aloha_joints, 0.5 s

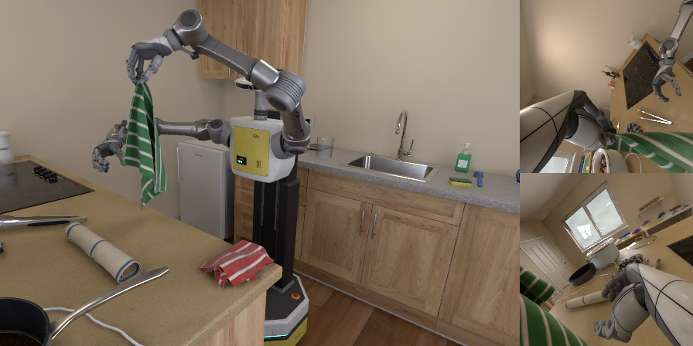R joints 55 79 -57 99 -45 19 -154, 670 -211 1090, 8 91 -41, 100 -9 0, 42, tips 14 21 134, 25 80 135, 6 80 136, -11 81 132. L joints 115 49 -61 88 91 -68 0, 682 2 1391, 51 3 -86, -38 90 -20, 0, tips 17 -43 135, 26 -54 136, 6 -52 136, -11 -52 132. Torso joints 654. Base. Camera 1231 890 1400, -77 -58 -28, -61 79 4
[2.009, 0.855, -1.062, 1.538, 1.585, -1.179, 0.006, 0.00, 0.017, -0.043, 0.135, 0.026, -0.054, 0.136, 0.006, -0.052, 0.136, -0.011, -0.052, 0.132, 0.955, 1.380, -0.995, 1.722, -0.793, 0.332, -2.682, 0.41, 0.014, 0.021, 0.134, 0.025, 0.080, 0.135, 0.006, 0.080, 0.136, -0.011, 0.081, 0.132, 0.654, 0.000, 0.000, 0.000]

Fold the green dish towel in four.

[2.010, 0.825, -1.011, 1.448, 1.768, -1.261, -0.401, 0.01, 0.019, -0.060, 0.129, 0.022, -0.043, 0.132, 0.006, -0.047, 0.133, -0.011, -0.052, 0.132, 0.956, 1.380, -0.995, 1.722, -0.793, 0.332, -2.681, 0.41, 0.014, 0.022, 0.134, 0.025, 0.080, 0.135, 0.006, 0.080, 0.136, -0.011, 0.081, 0.132, 0.653, 0.000, 0.000, 0.000]
